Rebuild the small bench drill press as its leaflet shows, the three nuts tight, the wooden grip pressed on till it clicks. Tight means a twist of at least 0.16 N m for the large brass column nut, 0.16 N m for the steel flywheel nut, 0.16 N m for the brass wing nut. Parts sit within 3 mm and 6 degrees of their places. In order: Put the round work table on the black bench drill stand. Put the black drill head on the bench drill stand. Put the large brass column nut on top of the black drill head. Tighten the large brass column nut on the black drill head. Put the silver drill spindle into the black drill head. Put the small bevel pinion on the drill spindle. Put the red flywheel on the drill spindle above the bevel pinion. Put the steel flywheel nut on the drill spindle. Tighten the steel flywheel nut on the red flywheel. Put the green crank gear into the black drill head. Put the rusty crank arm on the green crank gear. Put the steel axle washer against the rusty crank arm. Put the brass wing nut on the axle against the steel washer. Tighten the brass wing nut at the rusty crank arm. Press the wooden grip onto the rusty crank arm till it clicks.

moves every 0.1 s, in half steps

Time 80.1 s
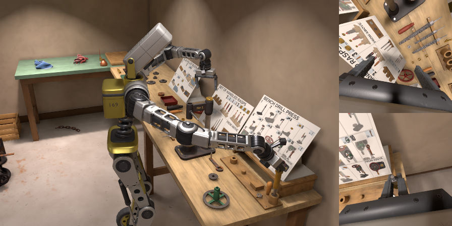C526 R632700525566571525535500406012e525655524 L565671691513599507409509540109e505625733

L502558608494426490500
L502560606494428488500
L502562604494432488500
L500564604492432488500
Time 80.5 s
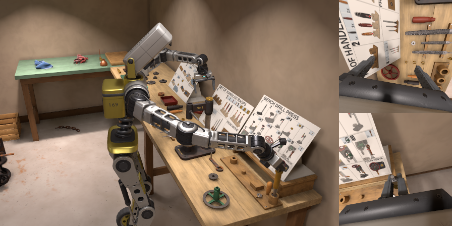C526 R632700525566571525535500406012e525655524 L565685714517598510403518487109e494633744

L502566604492432488500
L502568604492434488500
L502570600490436486500e466526521
L502570600490436486500
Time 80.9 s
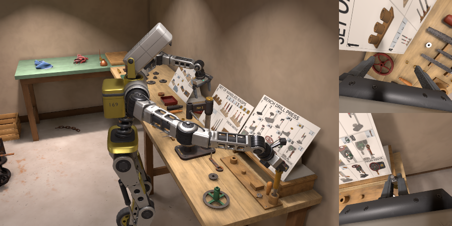C526 R632700525566571525535500406012e525655524 L566700737521597511424524440109e486640750

L502570600490434486500
L502572598488434486500
L502572598488434484500
L502574596488432484500
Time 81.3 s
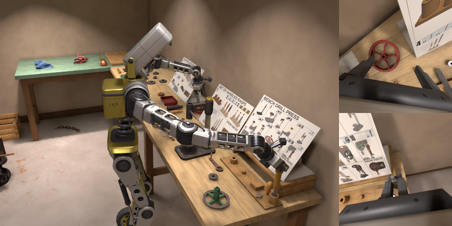C526 R632700525566571525535500406012e525655524 L566716759524596514466522409109e482647752

L502576594486430484500
L504576590484430482500
L503574582484428480500
L503568570484430480500
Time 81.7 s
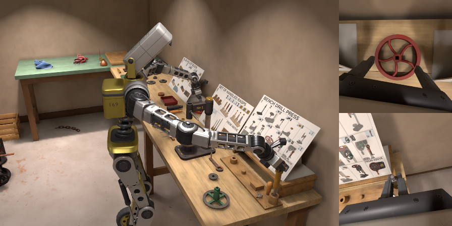C526 R632700525566571525535500406012e525655524 L566733778528594516521511403109e485655750

L503556548484438482500
L502542526486448486500
L504522510492470492500
hold
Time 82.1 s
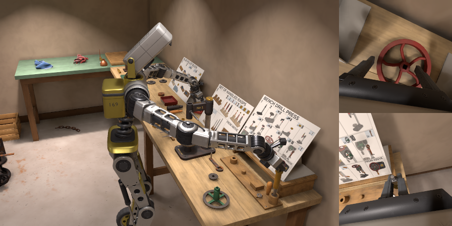C526 R632700525566571525535500406012e525655524 L567741784531594518551500414109e489661747

hold
hold
R500478500
R500456500
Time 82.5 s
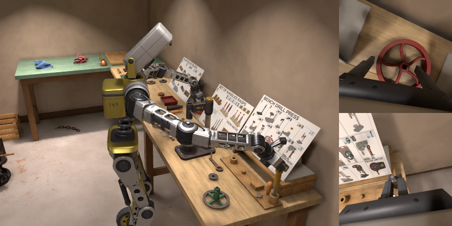C526 R633698525566571525535500406012e525655524 L567741784531594518550500414109e489661747

R500432500
R494422502500496500500
R486420512496486502500
R474424526494474504500
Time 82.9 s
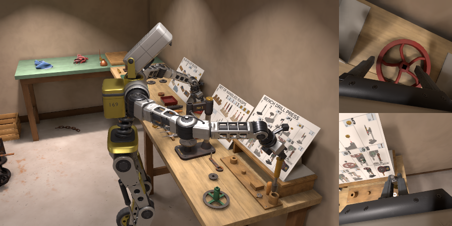C526 R631682527562573528542499409012e525648523 L567740784531594518550500414109e489661747

R457426547492468506500
R439426563492466506500
R427428575494466506500
R423432581496468506500
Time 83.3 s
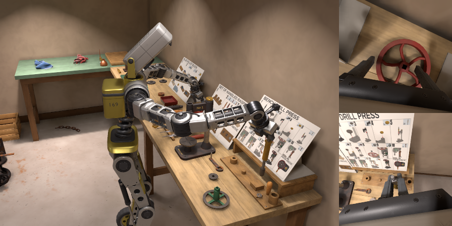C526 R617667541550578538563497422012e520642518 L567740784531594518550500413109e489661747

R423434583496468504500
R421434585496468504500
R421436585498470504500e484478490
R419438587500470504500e488478494
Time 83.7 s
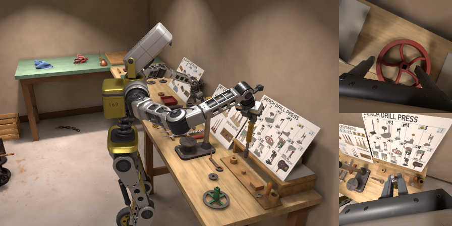C526 R600654559538581545579498438012e516638515 L567741784531594518550500413109e489661747

R419440587500470502500e494482498
R419440587500470502500e500482504
R420442589500470502500e504480508
R420444589500470502500e510478514
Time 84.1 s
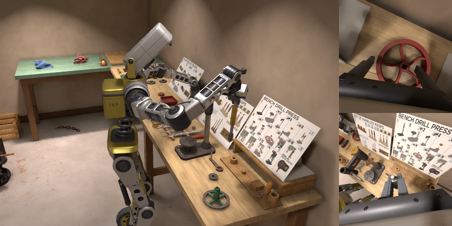C526 R583642578526582552590499457012e516634516 L567740784531594518550500414109e489661747

R420444589502470502500e514476518
R420444591504470502500e516474522
R420446591504468502500
R418450589504468502500
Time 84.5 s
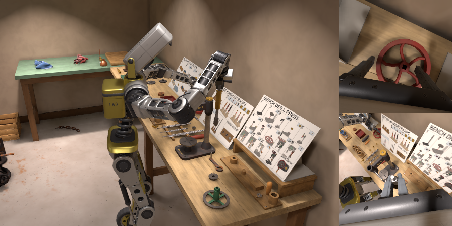C526 R566631597511581558598501479012e519628520 L567741784531594518550500413109e489661747

R418452591506468500500
R418454591506468500500
R418456591508466500500
R418460591510464500500
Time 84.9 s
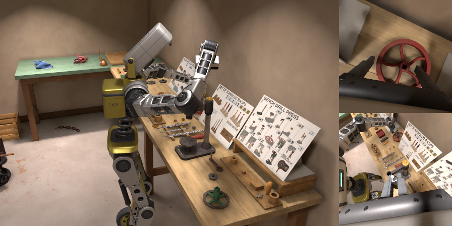C526 R548622617496577563600502504012e525623529 L567741784531594518550500414109e489661747

R421470585510462500500e525480548
R431480575512464500500
R449494555512468498500
R467506535510472498500
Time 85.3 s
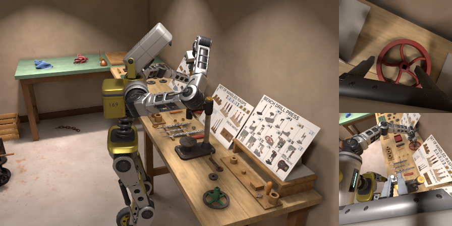C526 R534619632480572566595499530012e530621538 L567741784531594518550500414109e489661747

R484508516506484500500
hold
hold
hold
R502512498
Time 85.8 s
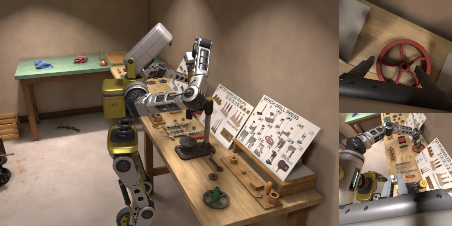C526 R533620633477571566594499534012e532623540 L567740784531594518550500413109e489661747

R504530498
R504544498
R502550498500500502500
R500552498
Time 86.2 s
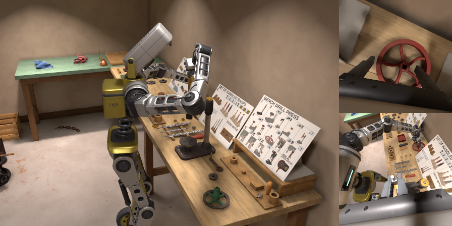C526 R534629633477571567594499534012e532628537 L567741784531594518550500413109e489661747

R500552500
R500552500
R498550498e496522484
R500538498e496514488
